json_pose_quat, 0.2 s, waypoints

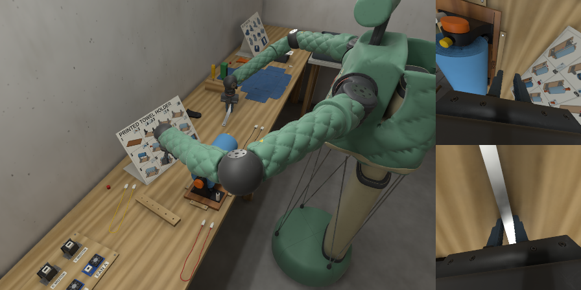R 751 -244 12, 0 0 -100, -98 -18 0, 22. L 714 436 186, 0 -34 -94, 100 0 0, 23. Base. Camera 151 1201 1098, 32 -67 -67, -91 -43 -1
{"right": {"position": [0.751, -0.244, 0.012], "rotation": [0.000, 0.769, -0.639, 0.001], "gripper": 0.022}, "left": {"position": [0.714, 0.436, 0.186], "rotation": [0.122, 0.698, 0.695, -0.124], "gripper": 0.023}, "base": [0.000, 0.000, 0.000]}

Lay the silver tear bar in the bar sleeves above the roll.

{"right": {"position": [0.751, -0.244, 0.013], "rotation": [-0.002, 0.769, -0.639, 0.002], "gripper": 0.015}, "left": {"rotation": [0.124, 0.696, 0.696, -0.125]}}
